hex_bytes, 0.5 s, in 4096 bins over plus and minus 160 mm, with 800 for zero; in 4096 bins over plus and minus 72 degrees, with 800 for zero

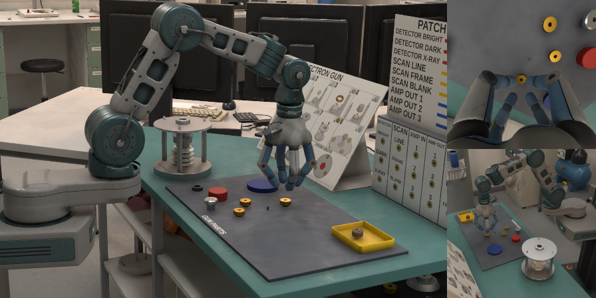R 158 553 1579, 0 100 0, -20 0 98, 31, tips 0 -26 156, 25 0 156, 0 25 156, -25 0 156. Base. Camera 625, 0 29 96, 100 -2 0

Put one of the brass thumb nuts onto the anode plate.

7FC7FA9FE800800800C57800800800800800800800800800800800800800800800
